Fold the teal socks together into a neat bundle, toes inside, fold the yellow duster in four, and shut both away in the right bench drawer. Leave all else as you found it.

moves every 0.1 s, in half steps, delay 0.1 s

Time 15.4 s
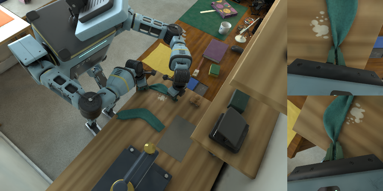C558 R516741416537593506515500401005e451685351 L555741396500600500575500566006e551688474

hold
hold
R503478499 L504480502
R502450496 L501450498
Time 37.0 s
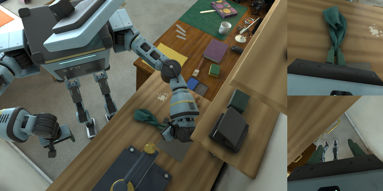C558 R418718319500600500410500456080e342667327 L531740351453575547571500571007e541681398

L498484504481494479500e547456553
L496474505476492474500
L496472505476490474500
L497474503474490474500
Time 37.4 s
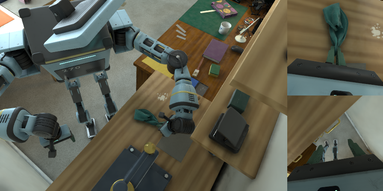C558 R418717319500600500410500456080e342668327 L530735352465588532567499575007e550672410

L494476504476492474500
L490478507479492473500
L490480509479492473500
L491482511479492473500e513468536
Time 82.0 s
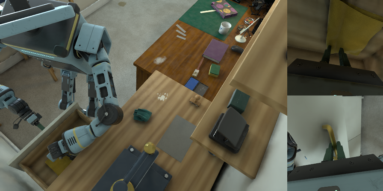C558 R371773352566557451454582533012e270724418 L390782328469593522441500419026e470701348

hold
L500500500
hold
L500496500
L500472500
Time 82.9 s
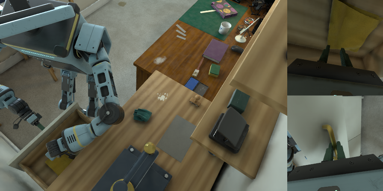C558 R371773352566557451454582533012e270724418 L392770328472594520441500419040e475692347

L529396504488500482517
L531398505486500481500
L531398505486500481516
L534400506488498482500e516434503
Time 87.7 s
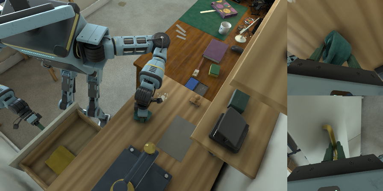C558 R370773352566557451454582533012e271724419 L507741367500600500497500400055e529677441

L500500500500500500490
L500500500500500500490
L500500500500500500490
L500500500500500500490
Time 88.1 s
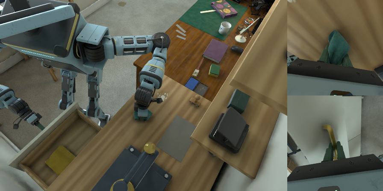C558 R370773352566557451454582533012e271724419 L507741367500600500497500400022e529677441

L500500500500500500490
L500500500500500500491
L500500500500500500493
L500500500500500500494
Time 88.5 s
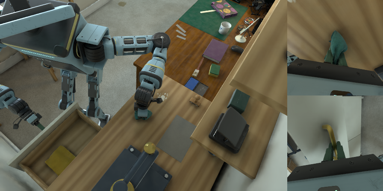C558 R370773352566557451454582533012e271724419 L507741367500600500497500400013e529677441

L502500501500500500494
L502500501500500500495
L500500500500500500495
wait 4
L497472497e500504500
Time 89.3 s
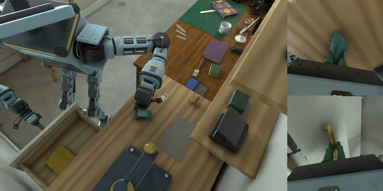C558 R370773352566557451454582533012e271724419 L507741367500600500497500400011e529677440

L489446491500502500500e501502492
L463446471500508500500e507498455
L436464446500514500500e512496418
L420484432500516500500e509494395
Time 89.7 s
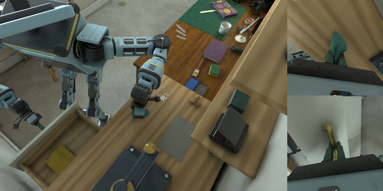C558 R370773352566557451454582533012e271724419 L501732363500600500493500400011e530677437

L413498434500516500500
L406504441499516502500
L402502449499516502500
L398504458499516502500
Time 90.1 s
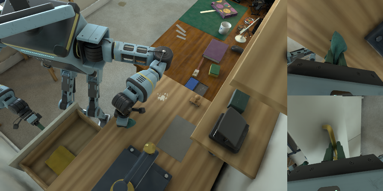C558 R370773352566557451454582533012e271724419 L482731350500600500481500402011e530675413

L395504465500516500500
L392502472500516500500
L393502479499516502500
L392502488499516502500
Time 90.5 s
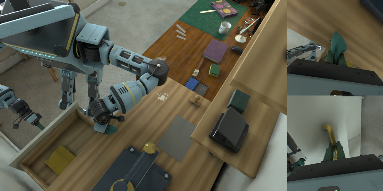C558 R370773352566557451454582533012e271724419 L459731343501600500470501405011e524672389

L391502494499516502500e438488407
L389504504499518502500
L392504512499518502500
L393512519500518500500
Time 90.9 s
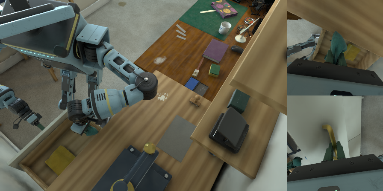C558 R370773352566557451454582533012e270724419 L435732342500600500458500409011e510670368

L402528520500516500500
L430560515499512502500e439520454
L462590507499506502500
L486604503
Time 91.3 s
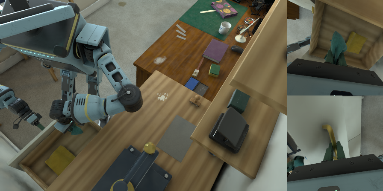C558 R370773352566557451454582533012e271724419 L417744346500600500449500414010e492675353

L499608502500502500500
L504610502e487550499
L504610502e485548500
L502600501e485546500
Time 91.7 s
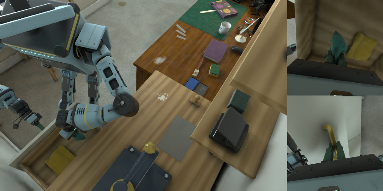C558 R370773352566557451454582533012e271724419 L416765346500600501449501414010e489684352

L504588502e484544502
L502570501e488534501
L502552501497502501540
L500528500499502502540
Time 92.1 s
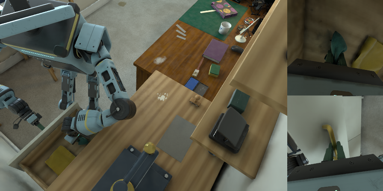C558 R370773352566557451454582533012e270724419 L416784346500600500448500414020e485695352

L502508501500500500540
L500498500500500500530
L500500500500500500500
L500500500
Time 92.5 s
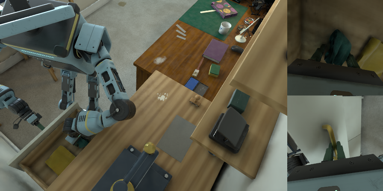C558 R370773352566557451454582533012e271724419 L416785346500600500448500414064e485695352

L500496500
L500480500
L500460500
L500440500
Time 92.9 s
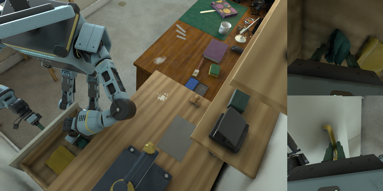C558 R370773352566557451454582533012e270724419 L416782346500600500448500414064e485694352

L498430499e512462497
L499436497e510464498
L500454500500500500460e507474499
L500480500500500500460e504488500
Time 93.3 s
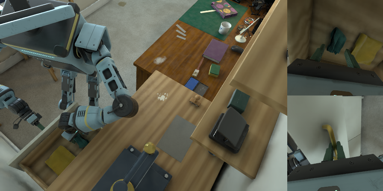C558 R371773352566557451454582533012e271724419 L416767346499600500448499414064e489686352

L502504501501500498460
L501522498500500500466
L500538500
L501544503
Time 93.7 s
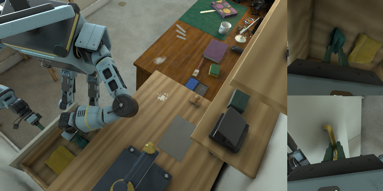C558 R370773352566557451454582533012e271724419 L416771346500600500448500414017e488688352

L500546500
L500544500
L500540500
L502524501
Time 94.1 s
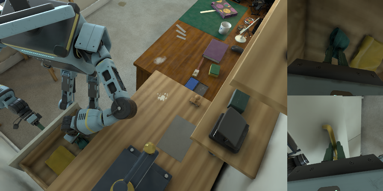C558 R370773352566557451454582533012e271724419 L416781346500600500448500414017e486694352

hold
L500500500500500500497
L499500502500500500496
hold
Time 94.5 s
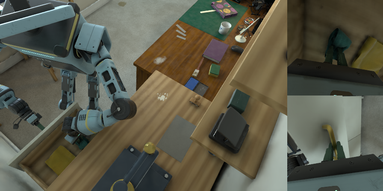C558 R371773352566557451454582533012e271724419 L416782346500600500448500414013e486694352

L500500500500500500503
hold
hold
hold
L500474500e500482496
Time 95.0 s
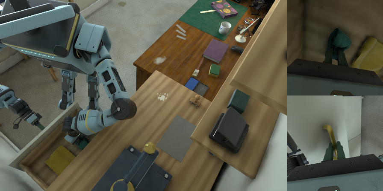C558 R371773352566557451454582533012e271724419 L416782346500600500448500414016e486694352

L500444500500500500508e509466495
L499420497e516458498
L500408496500500500518e517454501
L501400494e517450501
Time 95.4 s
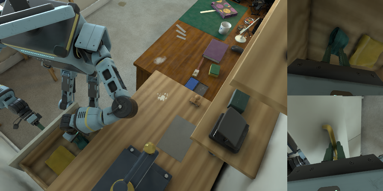C558 R371773352566557451454582533012e271724419 L416769346500600499448499414030e489685352

L501398492503500499523e514452502
L501400492e512454503
L500400491500498500523e514452504
L500400491e509454504
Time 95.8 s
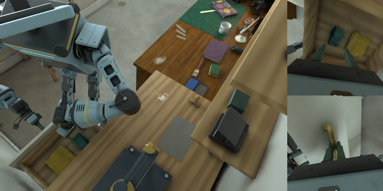C558 R371773352566557451454582533012e271724419 L417749345500600500448500414060e492677352

L500402491500500500516e505456504
L499416493e503460503
L501436494
L502464496
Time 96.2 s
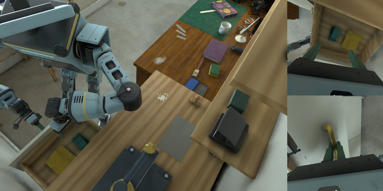C558 R371773352566557451454582533012e271724419 L417727343500600499449499414090e493666354

hold
L500500500
hold
R504502500
R523502486
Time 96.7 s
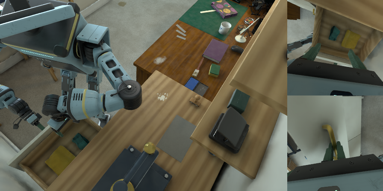C558 R371773352566557451454582533012e271724419 L417724343500600499449499414090e493666354

R549502467
R572502451 L501500498502500501500
R582502442
R586502439
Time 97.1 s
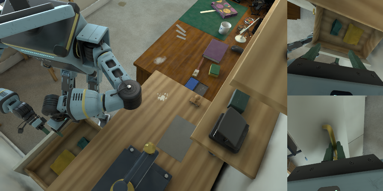C558 R383773343566557451454582534012e283727409 L417724343500600500449500414090e493666354

R585502441
R585502441
R586502439e588490443
R585502441500500500500
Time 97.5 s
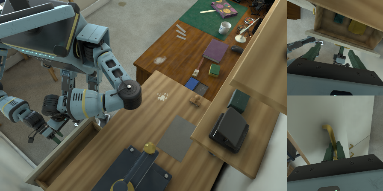C558 R399773331566557452454582534012e296728400 L417724343500600500449500414090e493666354

R583502440
R582502442
R575502448
R557502459
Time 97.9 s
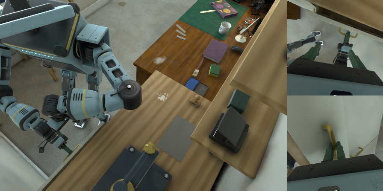C558 R417773319567557452454582534012e316723389 L417724343500600500449500414090e493666354

R538500473
R528502482
R524500484
R516500489
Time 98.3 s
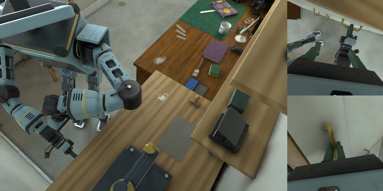C558 R425773313567557452454582534012e331718385 L417724343500600500449500414090e493666354

hold
R505500498
hold
R505500498500500500515
R505500498500500500508
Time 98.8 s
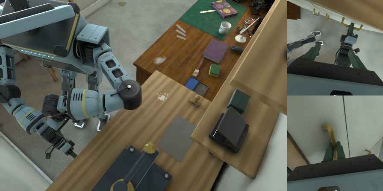C558 R425773313566557452453582534020e332718384 L417724343500600500449500414090e493666354

R503500499500500500520
R497500501
R492498503500500500514
R484482511
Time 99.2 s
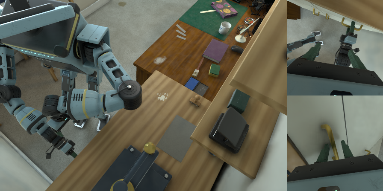C558 R425773313566558452453582534042e331718385 L417724343500600500449500414090e493666354

R470474524500500500503
R452462534
R443456541500500500503
R436458546
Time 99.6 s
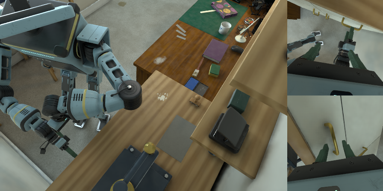C558 R416766320566558452453582534048e315720387 L417724343500600500449500414090e493666354

R438462547
R445470541501500498500
R458478532
R477490518
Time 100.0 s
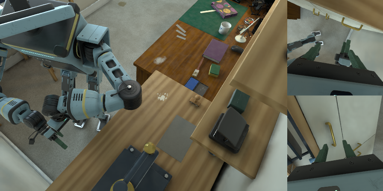C558 R404759328566557452454582534048e302721391 L417724343500600500449500414090e493666354

R493496506500500500503
hold
hold
hold
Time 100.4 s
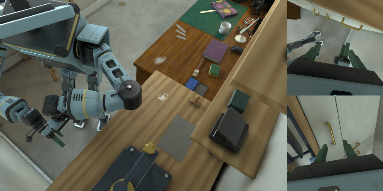C558 R403758329566557452454582534051e299721392 L417724343500600500449500414090e493666354

hold
hold
hold
hold
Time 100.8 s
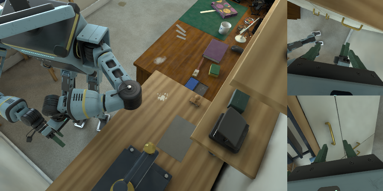C558 R403758329566557452454582534051e299721392 L417724343500600500449500414090e493666354

hold
hold
hold
hold
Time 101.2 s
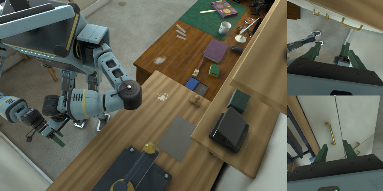C558 R403758329566557452454582534051e299721392 L417724343500600500449500414090e493666354

done
